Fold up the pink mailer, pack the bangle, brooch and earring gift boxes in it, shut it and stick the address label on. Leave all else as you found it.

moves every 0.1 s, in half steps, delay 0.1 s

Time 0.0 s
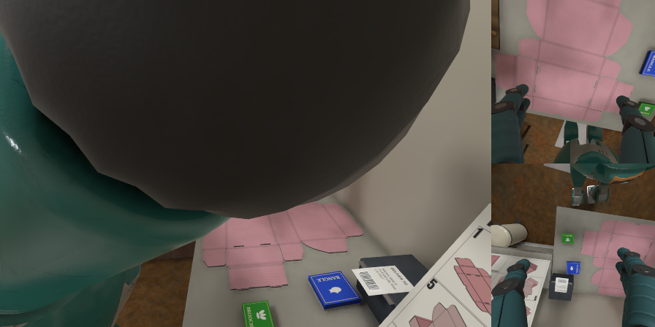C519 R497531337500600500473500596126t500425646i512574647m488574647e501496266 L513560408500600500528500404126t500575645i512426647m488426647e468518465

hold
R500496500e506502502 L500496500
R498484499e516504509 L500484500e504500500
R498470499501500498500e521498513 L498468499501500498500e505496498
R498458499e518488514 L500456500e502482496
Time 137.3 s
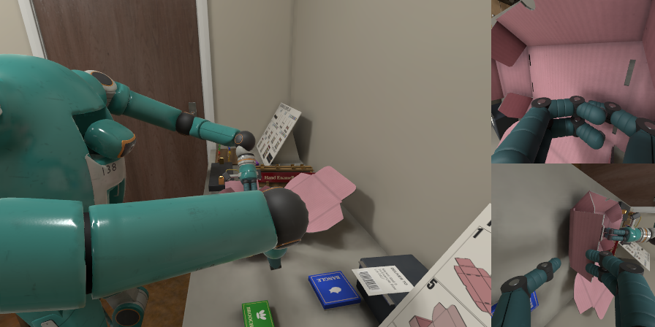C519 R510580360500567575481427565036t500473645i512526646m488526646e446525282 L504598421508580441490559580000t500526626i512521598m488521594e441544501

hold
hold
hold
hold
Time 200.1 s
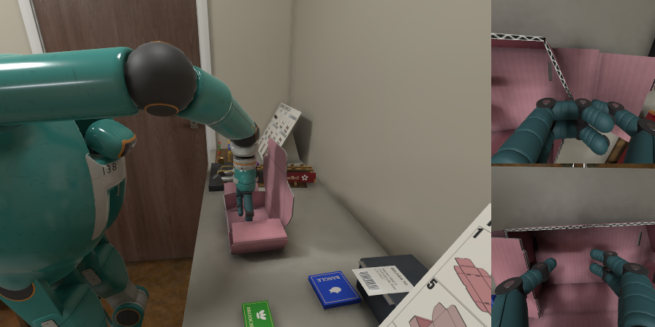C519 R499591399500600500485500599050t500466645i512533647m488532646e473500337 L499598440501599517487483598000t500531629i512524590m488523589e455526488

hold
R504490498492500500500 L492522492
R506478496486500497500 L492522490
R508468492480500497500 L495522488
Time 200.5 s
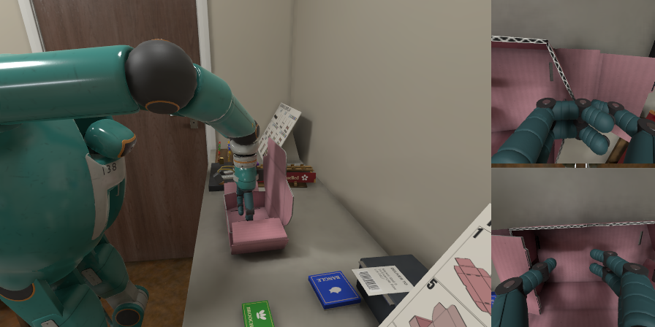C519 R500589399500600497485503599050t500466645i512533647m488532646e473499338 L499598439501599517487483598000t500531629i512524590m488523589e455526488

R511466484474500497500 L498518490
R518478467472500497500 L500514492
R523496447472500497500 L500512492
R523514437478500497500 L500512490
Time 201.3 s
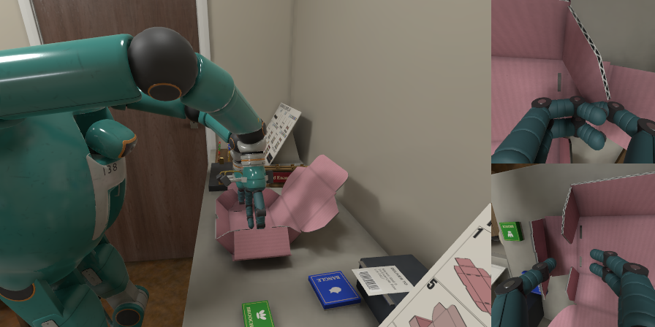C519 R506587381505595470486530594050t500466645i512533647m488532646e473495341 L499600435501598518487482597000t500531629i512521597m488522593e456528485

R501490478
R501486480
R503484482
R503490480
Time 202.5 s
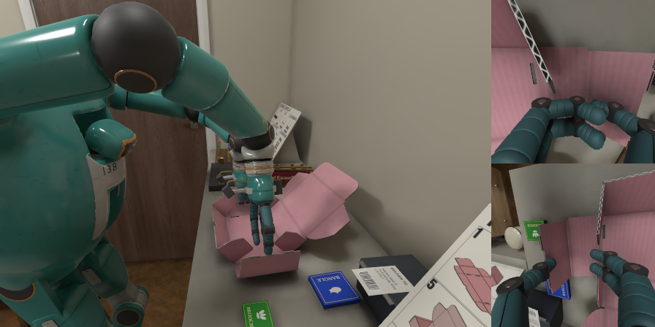C519 R509586362505595470486531594050t500466646i512533647m488532646e471491327 L498600435501598518487482597000t500531629i512521597m488521593e456528484

R506520456
R506518458t500500499
R506514464
R503512472
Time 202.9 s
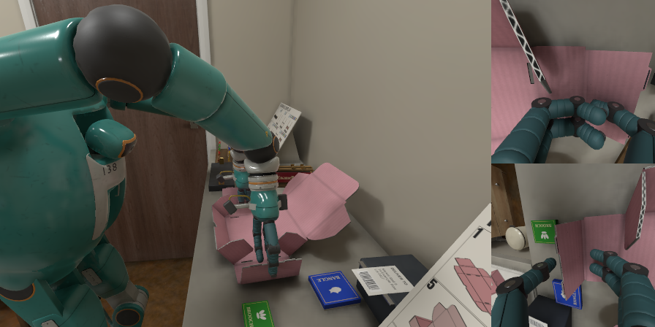C519 R511589352505595470486531594050t500466646i512533647m488532646e470493320 L498600435501598518487482597000t500531629i512521597m488521593e456528484

R503508480
R500492496
R500478510
R497464524m500500501
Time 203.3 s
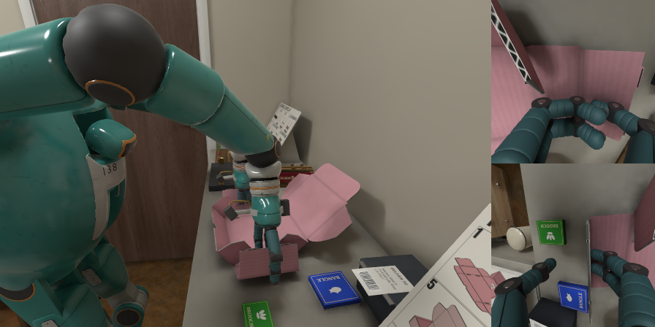C519 R511589350505595470486531594050t500466645i512533647m488533646e469494317 L498600435501598518487482597000t500531629i512521597m488521593e456528484

R495460528502500502500e499474514
R495454526512500503500
R497452520522500503500
R500460510526500505500
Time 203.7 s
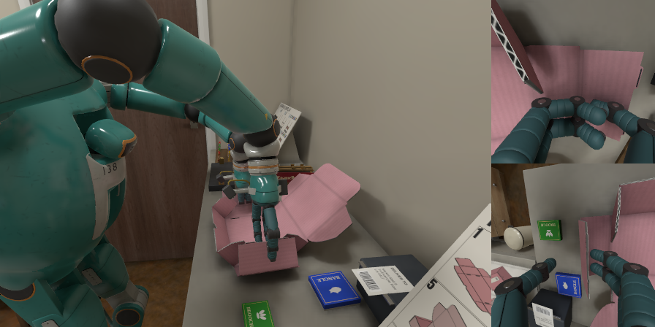C519 R510580355504597475485525596050t500466645i512533647m488533647e468488318 L498600435501598518487482597000t500531629i512521597m488521593e456528484

R500472504526500505500
R500488502516500503500
hold
R500500502
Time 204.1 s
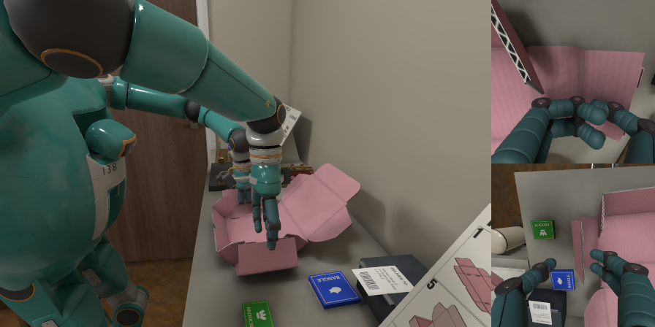C519 R510575356502599490485510598050t500466645i512533647m488533647e465486310 L498600435501598518487482597000t500531629i512521597m488521593e456528484

hold
hold
hold
R498500500 L498500500
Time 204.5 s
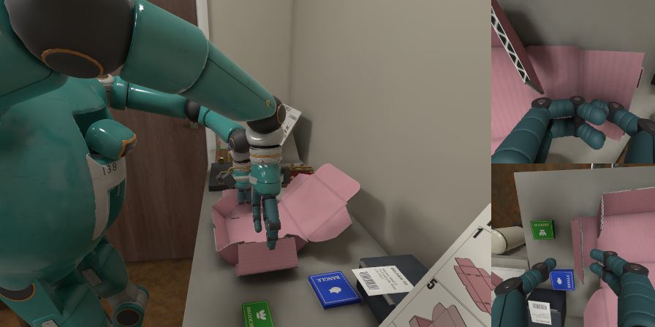C519 R510574357502599490485511598050t500466645i512533647m488533647e465486310 L498600435501598518487482597000t500531629i512521597m488521593e456528484

L498498500
hold
hold
R500502500
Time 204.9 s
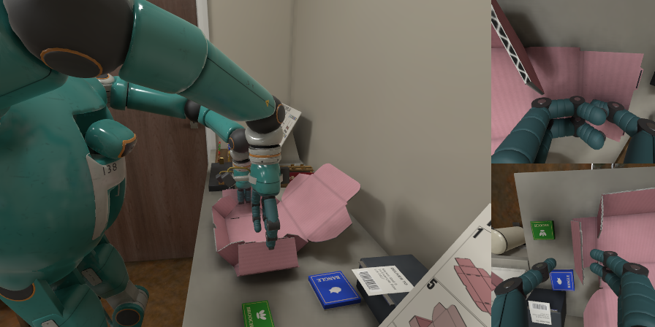C519 R510574357502599490485511598050t500466645i512533647m488533647e465486310 L498600435501598518487482597000t500531629i512521597m488521593e456528484

hold
R498494510t500501500i500498499m500498499 L500494500
R495480528502496500500t500509498i500492498m500492498 L500480500
R490476538502488500500t500502500i500498499m500497499 L500464500
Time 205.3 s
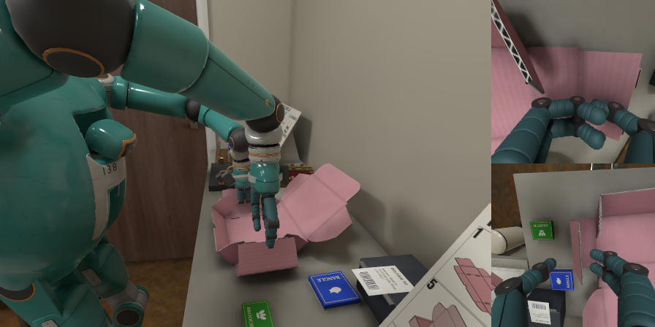C519 R510573358502599490485510598049t500466645i512532647m488532647e465486310 L498599435501598518487482597000t500531629i512521597m488521593e456528485

R488484537504476500500t500510499i500492499m500492499 L498450500
R488494533506466500500t500498501i500501501m500501501e502494508 L500448498498500498500
R491500530506462498500t500498501 L502454494494502492500
R493504526506464498500 L504466492491502488500
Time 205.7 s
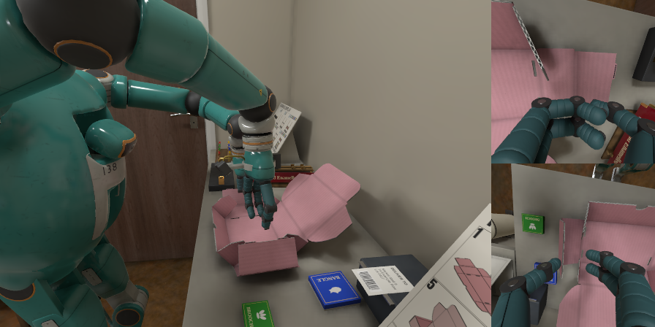C519 R507570366504600494465507594038t500472645i512527646m488527646e465484313 L498589435502599517487484598000t500531629i512521597m488521593e456523486

R491506524506464500500m500502500 L506480490489502485500
R491506522506464498500 L506488490487502483500
R493504520506464498500 L507494488487502481500
R493504522508464500500 L507496488489502481500
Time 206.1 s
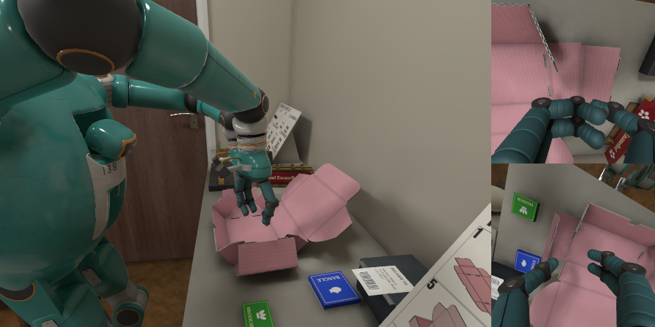C519 R505571371506600499441504581043t500469645i512529647m488530647e466486312 L500584433514599508487494599000t500531629i512521597m488521593e455521492

R493504522508464500500e500504500 L505498488489504483500
R491506522506464498500 L504498490487504483500
R491504522506464498500 L506498490487502483500
R491508522506462500500 L504502490489502483500
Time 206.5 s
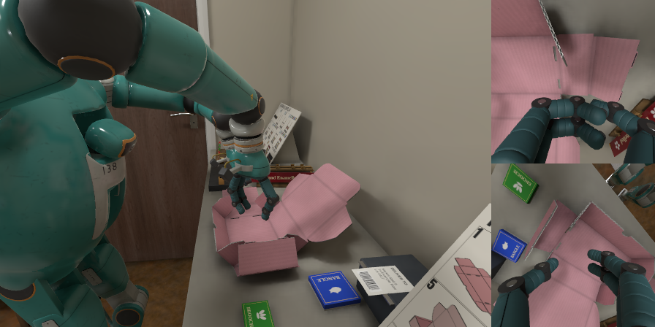C519 R504572376506600506421501562043t500469645i512529647m488530646e466487312 L501583430527596499489504599000t500531629i512521597m488521593e452522496

R493506522506462498500 L507500488489502481500
R493504522506464498500 L507500488487502481500
R491504522506464500500 L504502490487502483500
R493504522506464500500 L504502490487504483500
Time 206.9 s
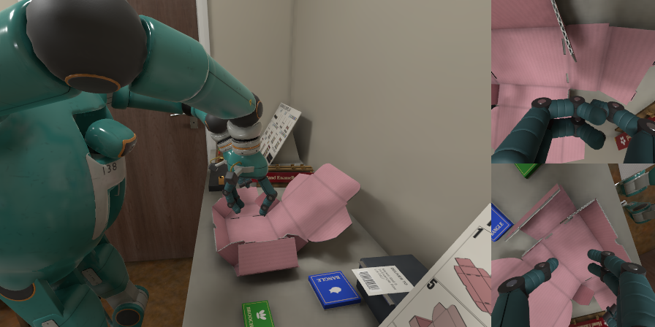C519 R502573381504599512407499537043t500469645i512529647m488530646e466490312 L503583427540591490492515599000t500531629i512521597m488521593e449525500

R493504522508464498500e504508504 L507500488487504483500
R493506522508464498500e504506504 L506500490489502483500
R491508522506464498500 L504500492493502488500
R491512524506464500500 L502500496496502494500
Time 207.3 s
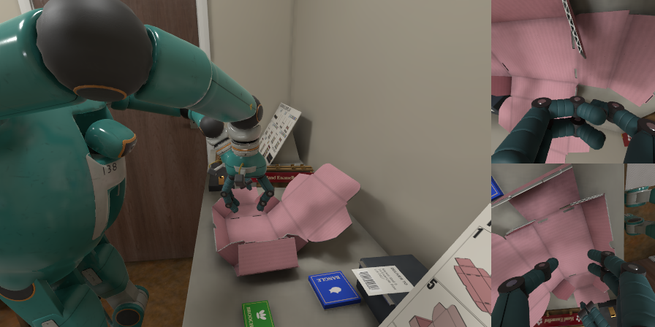C519 R500574386501598518401499510043t500469645i512529647m488530646e467492313 L504584425550585481496524597000t500531629i512521597m488521593e446528504

R493516526506464498500
R495536524506470498500
R495564524504478500500
R495588520502486500500e513550527
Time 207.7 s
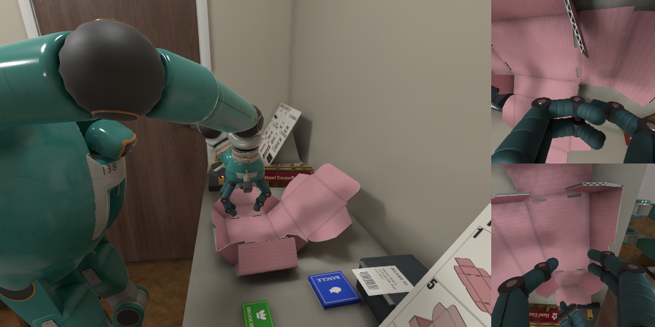C519 R499581392497598522401500486043t500469645i512529647m488530646e469497315 L504583425551583480497525597000t500531629i512521597m488521593e445529504

R497598514e509552526 Le502494500
R500588506
R500566502
R500540500
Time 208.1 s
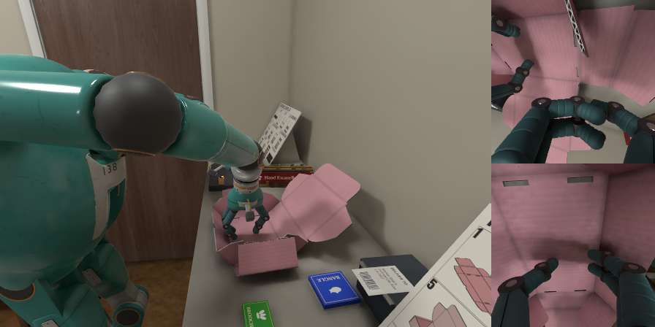C519 R498600394495597522402499482043t500469645i512529646m488530646e471509321 L505583425551583480497525597000t500531629i512521597m488521593e445528504

R498528498
Ri500501503 L502504500
hold
Ri500502504
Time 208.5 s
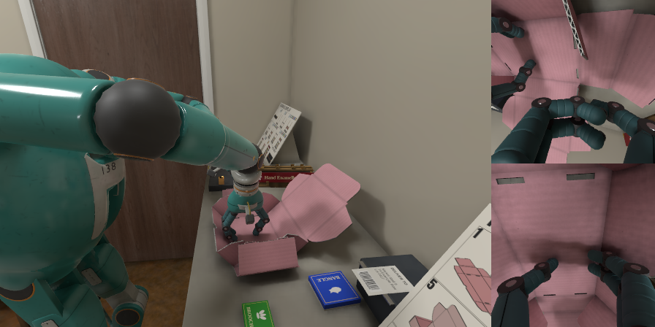C519 R498600394495597522402499482043t500469645i512529644m488530646e471511321 L504584424551584480497525597000t500531629i512521597m488521593e445529504

hold
Ri500502505
Rt500500501 L508494500
Ri500503505
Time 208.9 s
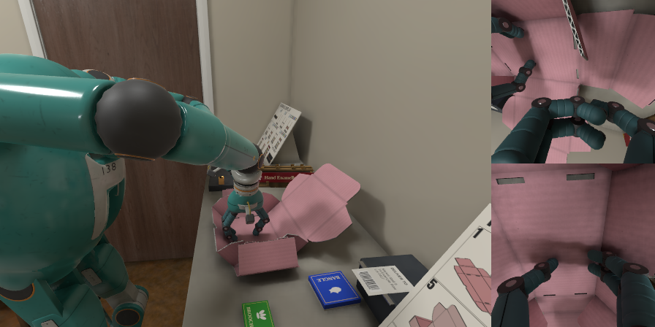C519 R498600394495598522402499482044t500469645i512529644m488530646e471511322 L504584424551584480497525597000t500531629i512521597m488521593e445529504

Ri500504505 L506496500
Ri500504505
Ri500504505
Ri500505505
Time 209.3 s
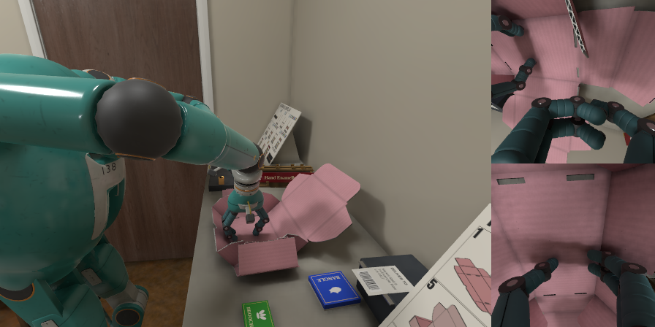C519 R498600394495598521402499482043t500469646i512529645m488530646e471511322 L504583424551584480497525597000t500531629i512521597m488521593e445528504

Ri500505505 L510508496
L520524491498500498500
Ri500506505 L527534487
L529530487498500500500
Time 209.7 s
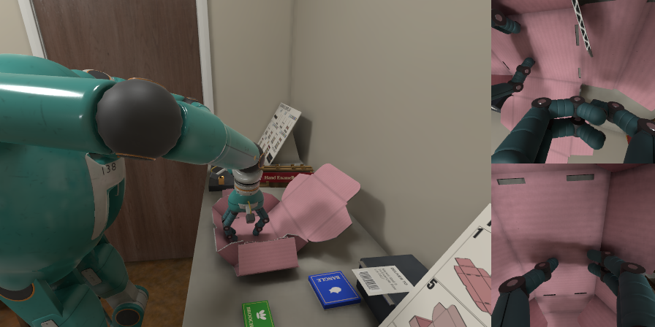C519 R498600394494598521402498482043t500469646i512528646m488530646e471511322 L507587423552583480497525597000t500531629i512521597m488521593e446530503

Ri500507505 L525518479496502500500
L516506469492506498500
Ri500507505 L510500462490506498500
R498530498i500508504 L512502465488506497500
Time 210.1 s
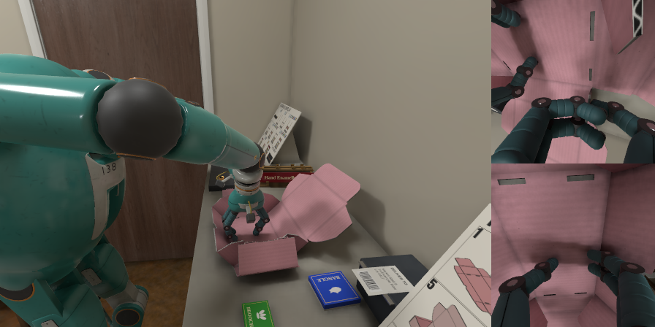C519 R498600394494598521402498482043t500469646i512529646m488530646e471511322 L511590417552582475500529596000t500531629i512521597m488521593e447533499

L516508469488506497500
Ri500508504 L519512473490506498500
Ri500508504 L521514477492506500500
Ri500508504 L523518479494504500500
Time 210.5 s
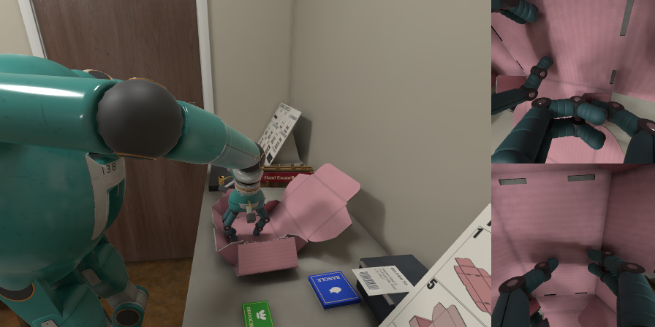C519 R498600394494598521402498482044t500469646i512529647m488530646e471511322 L514591411552579466505537593000t500531629i512521597m488521593e448536495

L525522485
Ri500509504 L525524489498502500500
L524524495498502500500
L522520499
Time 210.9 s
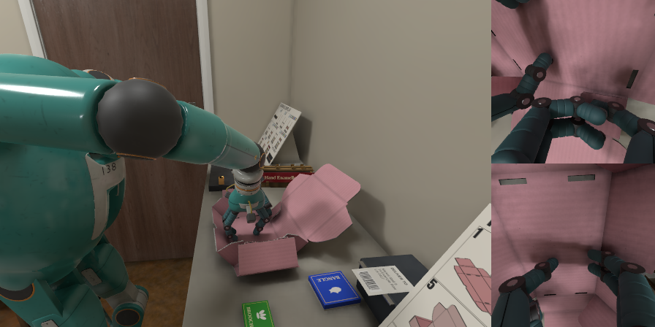C519 R498600394494598521402498482044t500469646i512529647m488530646e471511322 L519596407551578463507539592000t500531629i512521597m488521593e449539491

L516516501498500500500
L510512498
L496496498500500500500
L476474497502500500500
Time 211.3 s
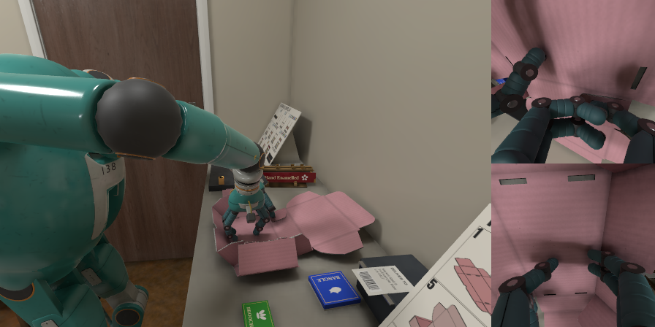C519 R498600394494598521402498481044t500469646i512529647m488530646e471511322 L521598408551578463506539592000t500530628i512521597m488521593e449540490

Ri500510503 L464458506504498500500
L459458522506496500500
L461462530508494502500
Ri500509504 L464464532512492503500e499468526
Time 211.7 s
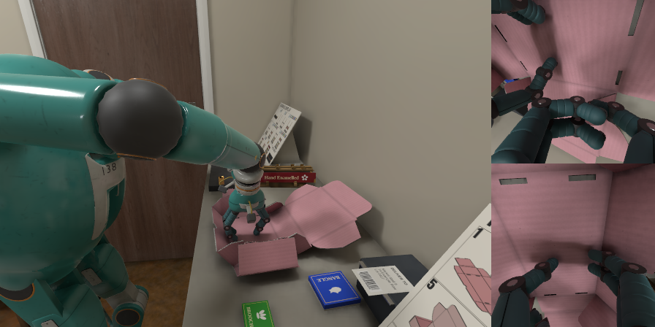C519 R498600394494598521402498481044t500469646i512530646m488530646e471511322 L512590410552579467504536593000t500531629i512521597m488521593e448537494

L473466525509494512500
L481472517503496526500
R496522498 L487472513498498534500
R498508498 L491470514498500536500
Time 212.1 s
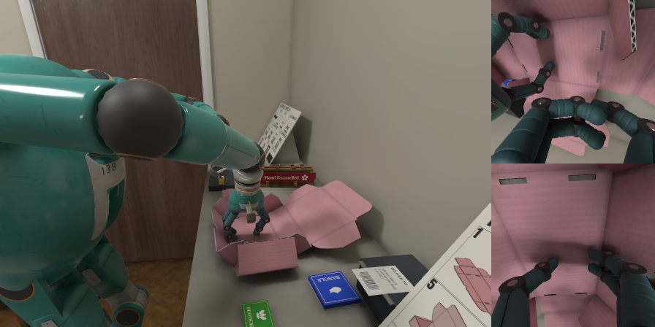C519 R498600394494598521402498481044t500469646i512530646m488530646e471511322 L506583415543586473497532595000t500531629i512521597m488521593e449529498

R504498500i500510504 L489472512498500538500
R512490501 L487474511496500538500
R524488501 L487482511496500536500
R538492504i500498498 L489492512496500536500
